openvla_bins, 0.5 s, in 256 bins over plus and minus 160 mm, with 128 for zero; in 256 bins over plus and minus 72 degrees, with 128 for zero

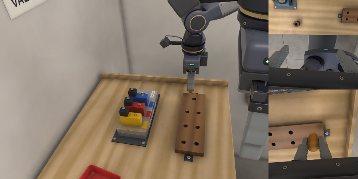R 191 -21 762, 10 79 60, 26 -60 75, 23. L 147 29 291, 10 80 59, 33 -59 74, 110. Base. Camera 540, -10 -80 -60

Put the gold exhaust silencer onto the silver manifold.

52 116 134 128 128 128 0 128 128 128 128 128 128 255 128 128 128
